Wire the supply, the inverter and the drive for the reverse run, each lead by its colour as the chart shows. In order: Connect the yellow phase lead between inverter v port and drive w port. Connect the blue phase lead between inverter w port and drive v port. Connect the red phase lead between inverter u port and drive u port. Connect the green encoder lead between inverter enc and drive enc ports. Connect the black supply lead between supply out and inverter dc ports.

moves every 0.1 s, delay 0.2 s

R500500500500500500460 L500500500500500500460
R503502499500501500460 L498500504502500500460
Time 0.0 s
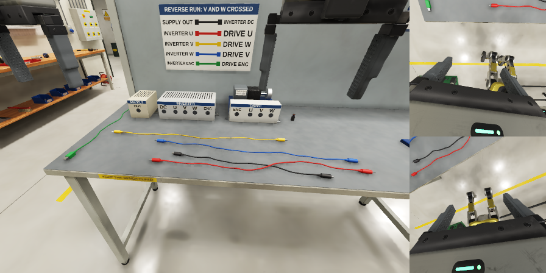C533 R533518309500600500595500470110e577476252 L429518321500600500596500471110e392482262 E517533

R508504498501503500460 L495500511506500500460
R512507497501505499460 L487501524513499501460
R515508496501506499460 L479502537519499502469
R518510495502507499487 L470500549526501503500
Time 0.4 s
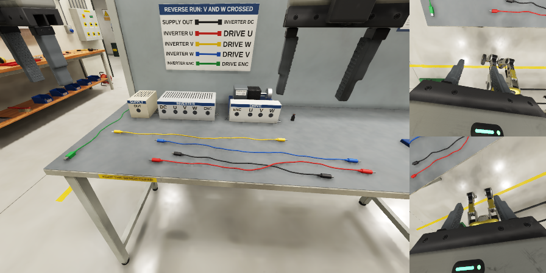C533 R536520308501600501594500466041e579477251 L426518327499600510596503471031e391484262 E517533

R521512495502508499500 L464496558532502505500
R522513494502509499500 L460489561535504508500
R523512494502509499500e516501485 L460483560536506511500
R523512494502509499500e515501484 L463476556536508514500
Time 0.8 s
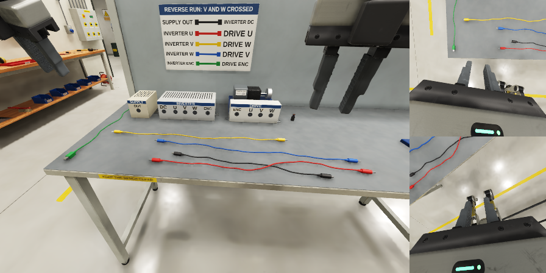C533 R545525306502600504590500456028e587478246 L412517350494586551594522474028e384493261 E517533

R522512494502509499500e514503486 L467471551537510518500
R523513495502509499500e514504487 L475467545537512522500
R523513494502509498500 L485464539537514525500
R523513494502509498500 L499464530536517528500e489538505
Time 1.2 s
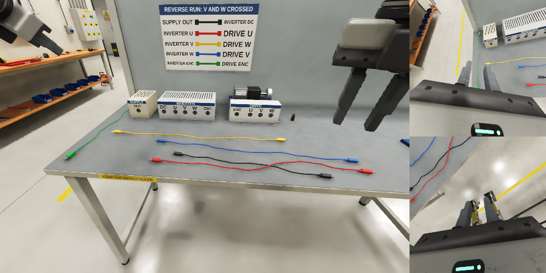C533 R555530303504600506583500444028e593479240 L398505372488546588580557482028e377506262 E517533

R522513494502508499500 L514467522535519531500
R523512494502508499500e518512492 L529473513532520533500
R523512494501509498500e518514493 L541481504530520533500
R523513494501509498500e514511491 L551489496528521533500
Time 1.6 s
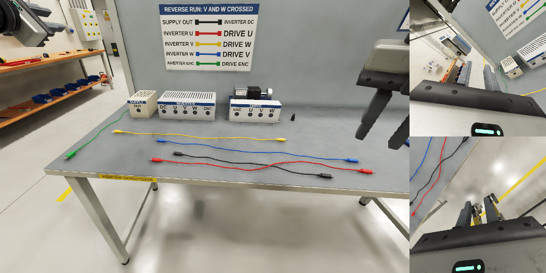C533 R565536301507599509575501434028e600482235 L402492382505496600545589502028e374520265 E517533

R523513494502509498500e513511490 L556499491525521532500
R522512495502509498500e514513492 L555507487521519529500
R520511495501508498500e513513494 L552511485518517525500
R518510495501507498500 L549515483516516524500
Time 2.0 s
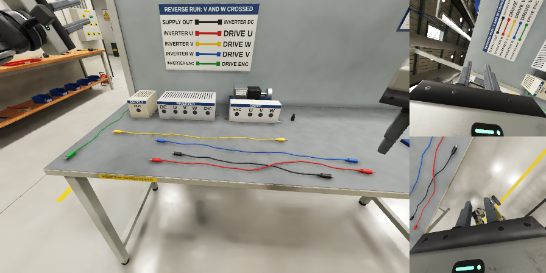C533 R574541298511599510565500424028e606487231 L425490378542472586505595529028e374528268 E517533

R519511495501507498500 L550523480516517525500
R521512495501508498500e511513492 L553529476516519527500e507524516
R523513494501509498500e513517492 L554536474516520528500e508525517
R523513494501509498500 L551542473516520529500
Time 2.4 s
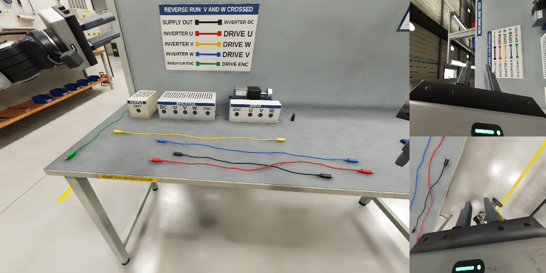C533 R583546296515598510556500417028e611492228 L447499370573475564481582554028e376535273 E517533

R523512494501509498500 L547544470516520528500
R523512494501509498500e510515491 L543548470515520528500
R523513494501509498500e511518492 L538551470515521529500
R523513494501509497500e509516492 L532554470515521530500
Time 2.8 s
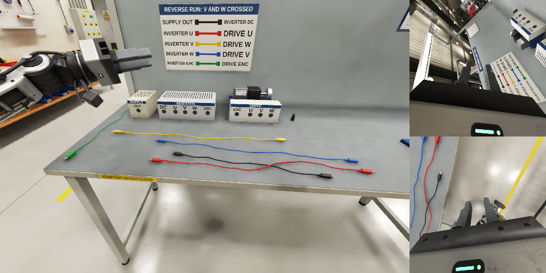C533 R593551293519598509545500410028e616499224 L468519358593499536471556578028e380542280 E517533

R522513494501509497500e507512491 L525557472515521530500
R522513494501509498500 L519558473514522531500
R523513494501509498500 L512558476514522533500
R523513494501509498500e507516492 L505558479515522534500
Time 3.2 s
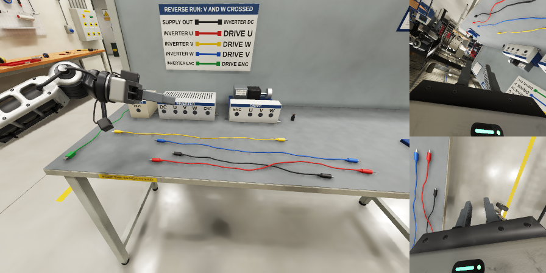C533 R603557291523597508532500405028e619505220 L479543345593537509481525595028e385546288 E517533

R523512494500509497500e506516494 L496555484515522535500
R523512494500509497500e504511494 L489551489515521537500
R522513494500509497500e504510493 L481544495516521540500
R522513494501509498500e504512493 L474535500517521542500e521489521
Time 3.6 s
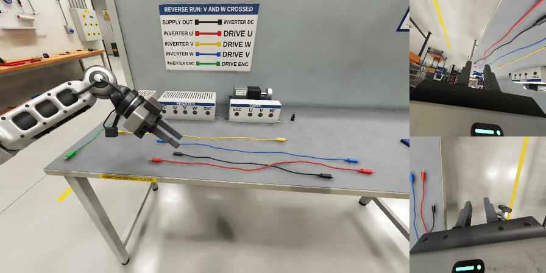C533 R613563288528596505519500402028e621511217 L478566338562578496507499600028e392547296 E517533

R523513494501508498500e504514494 L469522505517519544500e522486521
R523512494500508497500 L467510509517517544500e522484520
R521511495500508497500 L470498507514514539500e520479517
R518510496500507498500 L474491502510511533500e514474512
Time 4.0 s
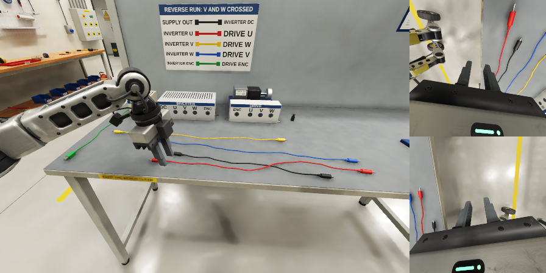C533 R622568286532595502506500400028e623516215 L466577340504599509540490591028e401542305 E517533

R514508496500506499500 L482492494505507522500e508475507
R511506496500505499500 L491497488500504511500e502484503
R507503498 L496500491498502504500e500494499
Le501498500
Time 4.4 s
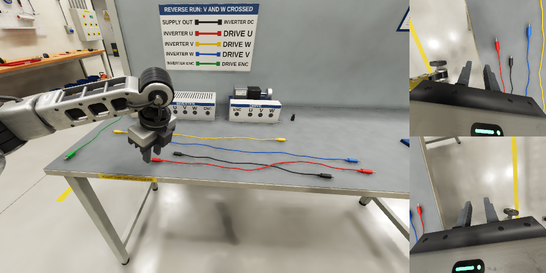C533 R629572284534594499497500400028e623518214 L458574338472594520553498585028e405533308 E517533

R500501500 L500501499
hold
hold
B501500507
B503500518
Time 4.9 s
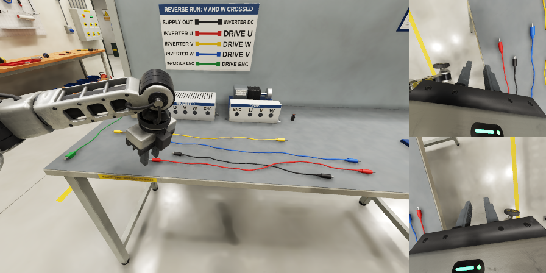C533 R630572284534594499496500400028e623518214 L458574337471594519553500585028e405533308 E517533

B506500531
R499500502 L499501500 B508500543
B510501553
B511501562
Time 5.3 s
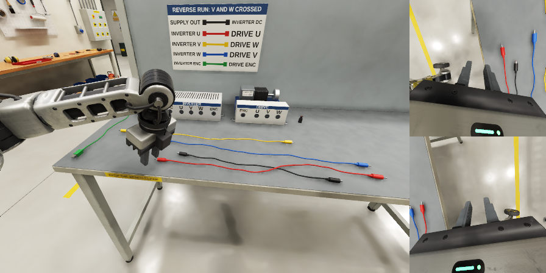C533 R629572284534594499496500400028e623518217 L458574337471594519553500585028e403533307 E517533

L499500500 B512501569
L499500500 B513501574
R500500501 B513501576
R499500501 B513501576
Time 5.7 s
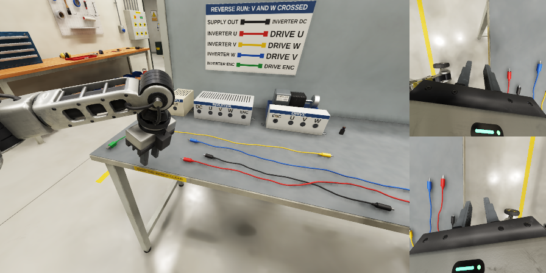C533 R629572284534594499496500400028e623518219 L458575337471594519553500585028e402533306 E517533

B513501574
B513500570
B512500564
B510501555
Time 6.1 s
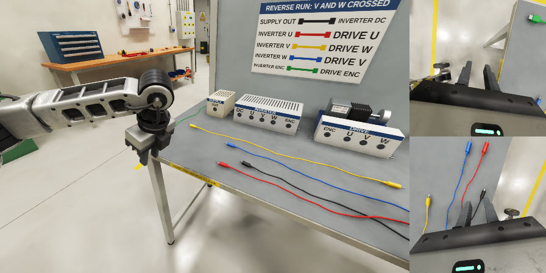C533 R629572284534594499496500400028e624518218 L458575337471594519553500585028e402533306 E517533

B508501545
R500499499 L500500500 B506500534
R501500498 B503500522
B502500509
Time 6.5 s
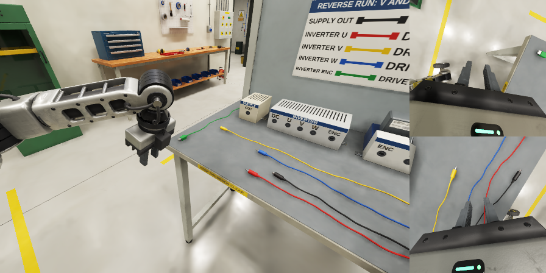C533 R629572284534594498496500400028e624518216 L458575337471594519553500585028e404533307 E517533

R501500498 L501500500 B508500501
B520500499
B535500500
B547500500
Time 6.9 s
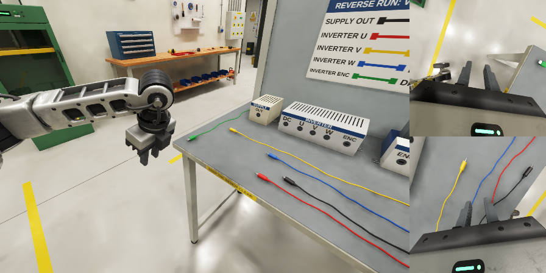C533 R630572284534594499496500400028e624518215 L458574337471594519553499585028e406533310 E517533

B556500500
B560500500
R500500501 B560500501
B556500501
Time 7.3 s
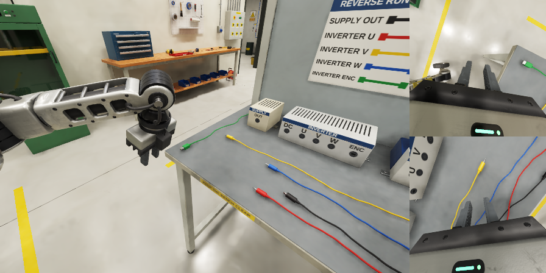C533 R630572284534594499496500400028e624518217 L458575337471594519553499585028e406533311 E517533

B548500500
L500499499 B537500500
L500499499500500500500 B524500500
B510500499
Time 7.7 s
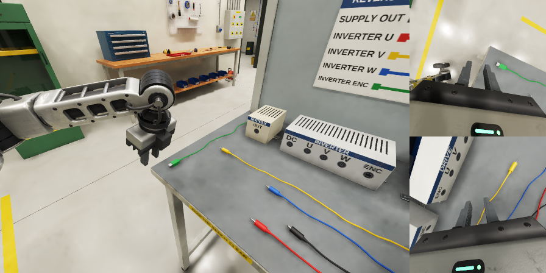C533 R629572284534594499496500400028e624518215 L458575337471594518553500585028e405533309 E517533

B504500490
B507500475
R501501499 L501500500 B515499458
B521499444
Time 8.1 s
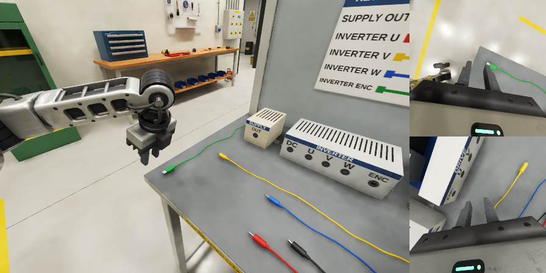C533 R630572284534594499496500400028e624518213 L458575337471594518553500585028e407533310 E517533

L502500501 B524499436
B524499434
B523499438
B520499446
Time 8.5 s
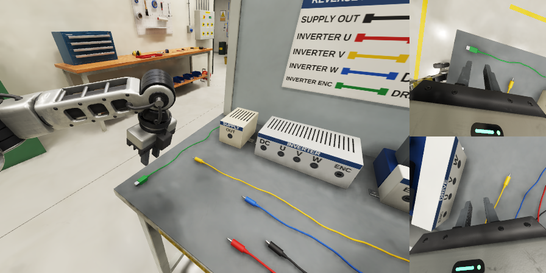C533 R630572284534594499496500400028e624518211 L458575337471594518553500585028e408533311 E517533

B514499460
L499500499 B508499477
hold
R499499501 L498500499
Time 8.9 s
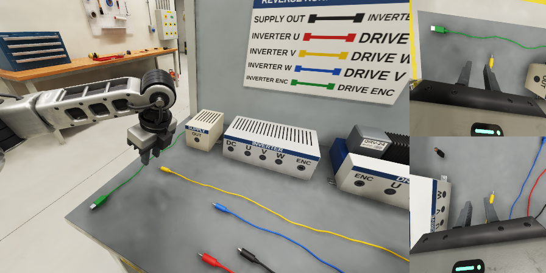C533 R630572284534594499497500400028e623518213 L458575337471594518553500585028e406533308 E517533

hold
hold
hold
E499501
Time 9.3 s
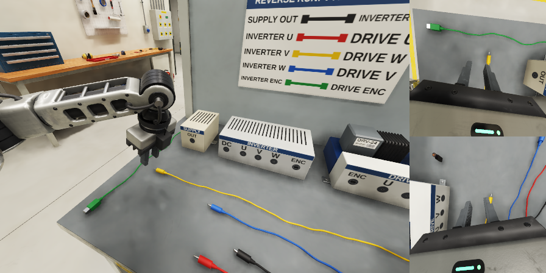C533 R629572284534594499496500400028e623518214 L458575337471594518553500585028e405533308 E517533

E483508
E455520
E424534
E406543
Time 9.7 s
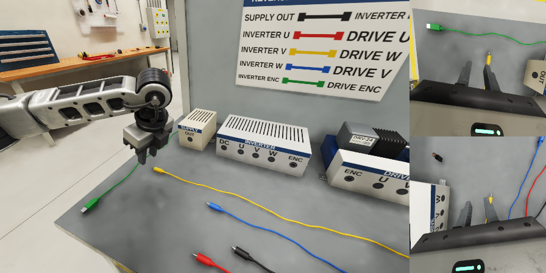C535 R626572292534594501503500400028e624517222 L451574335470594517548500588028e400532302 E514535

E408542
E432531
hold
hold
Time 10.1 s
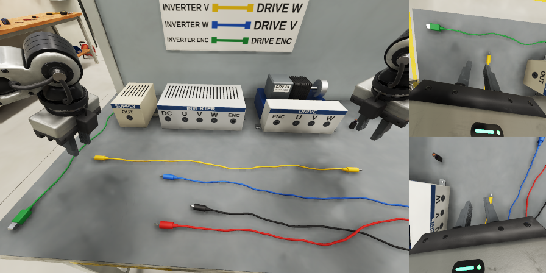C544 R592568337531594513539500408028e616513271 L414570312466594504512500599028e379528263 E492545

hold
hold
hold
hold
R500501500
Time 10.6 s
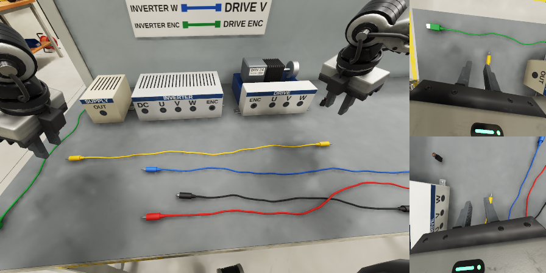C546 R586567343530594515544500410028e614513278 L410569308466594502507500600028e377527257 E489546

R500505497500503500500 L499504503500499500500
R500511493500507500500 L497509507500497500500e502499504
R501518489500512500500e502510500 L495516512500495500500e503494505
R501523487500516500500 L494520517500494500500e505492508
R501526485500517500500 L493522518500494500500e506500510
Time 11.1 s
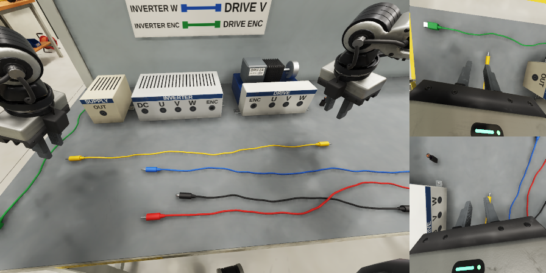C546 R586572340532594512535500406028e614515278 L409573311466594501503500600028e378527258 E489546

R500525486500516500500 L492522517500494500500e506504509
R501521488500513500500 L493518513500495500500
R501514491500509500500 L496511510501497500500
R500507495500505500500 L499505505
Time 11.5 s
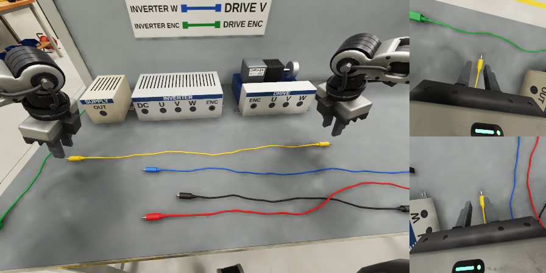C546 R586582334534594504513500401028e615518278 L405582318466594497494501600028e380527262 E489546

hold
L500500500500500500500
hold
hold
R500506500 L500506500
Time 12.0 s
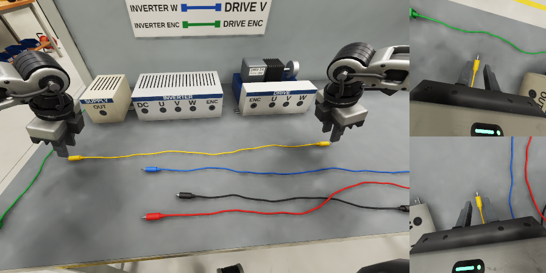C546 R586584333534594503508500400028e615518279 L405583319466594497493500600028e381528263 E489546

R499512500500501500500 L500512500
R499518500 L500518500500499500500
R499520500e498509505 L501520500
R500517500e500510502 L501518499
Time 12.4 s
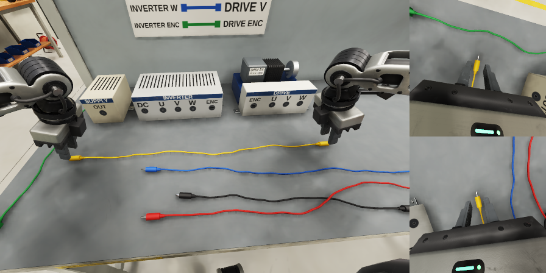C546 R586588333534594502507500400028e614519280 L405588319466594497492500600028e381530263 E489546

R500512500e501507500 L500512500
R500506501 L500506500
R500503500 L500503500
R500503500
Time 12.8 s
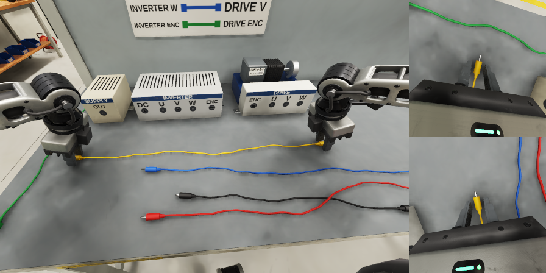C546 R586594333534594503507500400028e614522281 L405593319466594497492500600028e381532264 E489546

hold
R500503500500500500472 L500503500500500500472
hold
hold
hold
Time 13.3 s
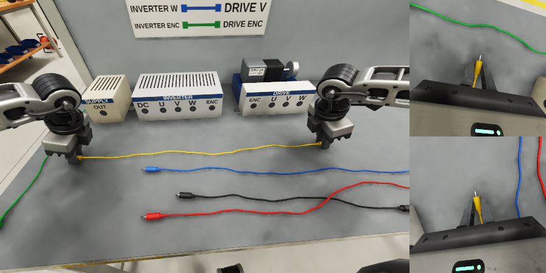C546 R586594333534594503507500400013e614522281 L405594319466594498492500600013e381532264 E489546

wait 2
R501492501500497500500 L500492501500503500500
R501481501500492500500 L500481501500508500500
R500469503500487500500 L503467502500513500500
R500465505500483500500 L507463505500517500500
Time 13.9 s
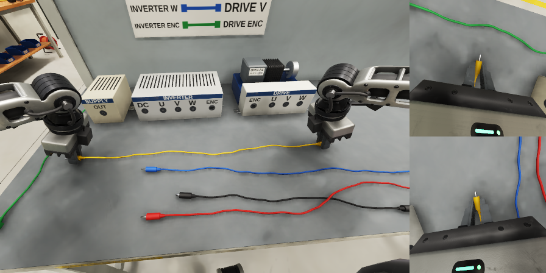C546 R586591333534594504511500401012e615522278 L405591319466594498495500600013e380530262 E489546

R500473510500481500500 L513470511500519500500
R501483514500481500500 L519482515500519500500
R501491517500481500500 L525492519500519500500
R501495518500481500500 L528498521500519500500
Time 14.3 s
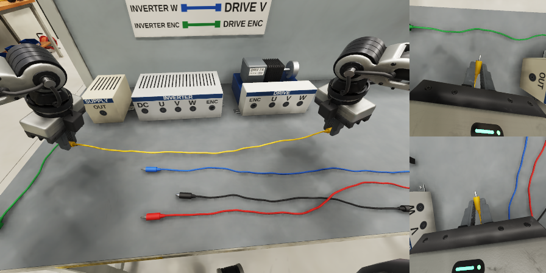C546 R586579336532594512535500407012e616521276 L409578322466594507521500598013e381525264 E489546

R501498519500481500500 L529500521500519500500
R501500519500481500500 L530501520500519500500
R501501517500480500500 L530501519500519500500
R501501516500480500500 L530501518500519500500
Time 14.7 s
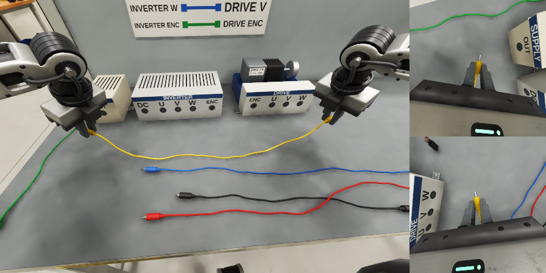C546 R586577344527594521560500420012e616520276 L421577331470594516547500588013e388525272 E489546

R502501514501481500500 L529501516500519500500
R502501513501481500500 L529501515500520499500
R502500512500481500500 L530500514500520499500
R502500512500481500500e500497499 L530500514501519500500
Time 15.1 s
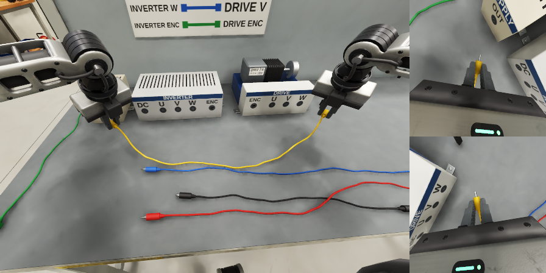C546 R587578351520594528581500441012e617521276 L434577339475594524570501571013e395525278 E489546

R502501511500480500500 L530501514501519500500
R502500511500480500500 L530501513500519500500
R501501510500481500500 L530501512500519500500
R502501510500481500500 L530501512500519500500
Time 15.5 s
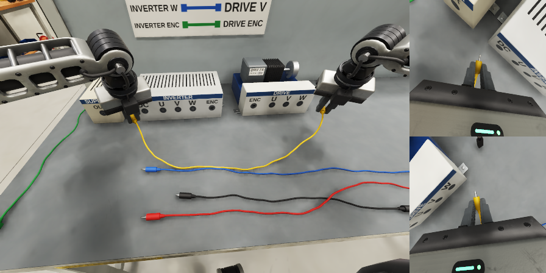C546 R588578356511594532594500467012e617521275 L447578345483594530588500548013e401525283 E489546

R502501509500481500500 L530500511500519499500
R502500509500481500500 L529500510500518499500
R501500507501485500500 L523500509501515500500
R501500505501490500500 L516500506501510500500
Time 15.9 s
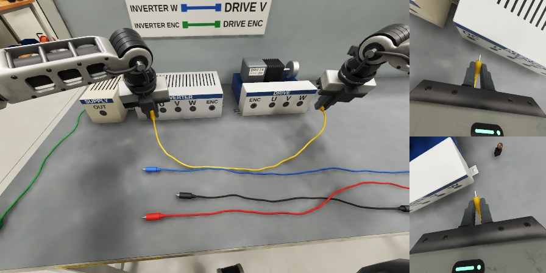C546 R589578360501594534600500495012e617521275 L460578350493594533598500521013e408526287 E489546

R501500502500495500500 L507500503500505500500
L502500501
hold
hold
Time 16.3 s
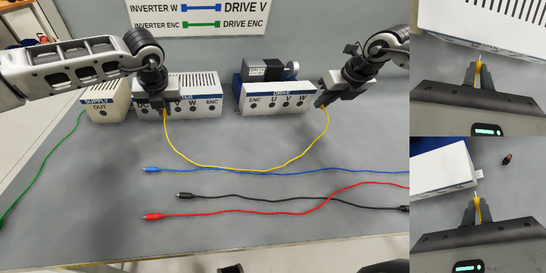C546 R589578362497594534600500508012e616521276 L466578352497594534600500508013e411526288 E489546

hold
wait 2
R492505501 L507505502
R485510502 L514510504
R482513502 L518513505501500500500
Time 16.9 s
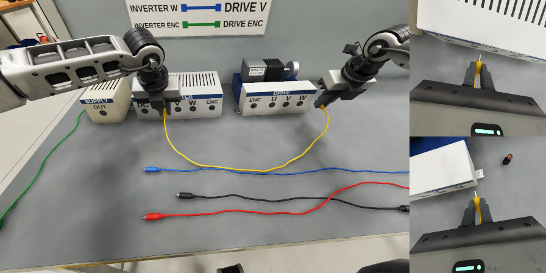C546 R589578362497594534600500508012e616521276 L466578352497594534600500508013e412526288 E489546

R482512502501499500500 L517512504
R487509501 L513509503
R493505501 L507505502
R497502502 L502502503
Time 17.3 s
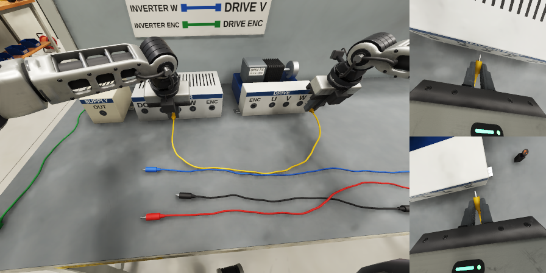C546 R581583363497594535600500509012e614522280 L473583354497594535600500508013e418529291 E489546

R498500504 L500500505
R499500506 L500500505
R500500505 L500500505
R500500505 L500500505
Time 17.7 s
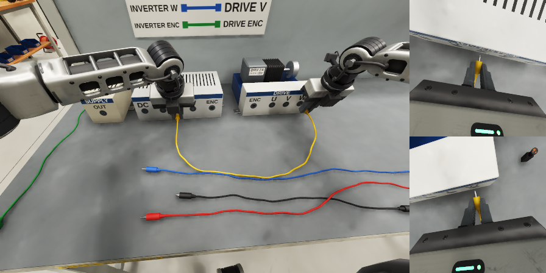C546 R580584364497594535600500509012e613521281 L474584355497594535600500508013e420529291 E489546

R500499506 L499500506
R499500508 L499500508
R499500511 L499499510
R499500512 L499499512
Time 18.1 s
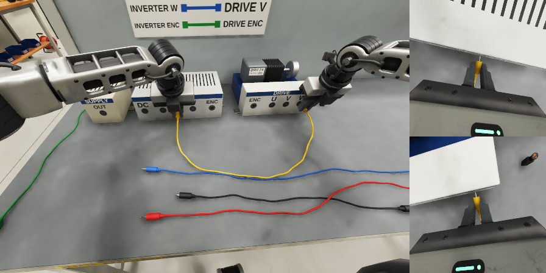C546 R580584366497594534600500509012e612521283 L474584358497594534600500508013e421529292 E489546

R499500512e494494507 L499499512
R499500512e495495506 L499499512
R499500511 L499499511
R499500509
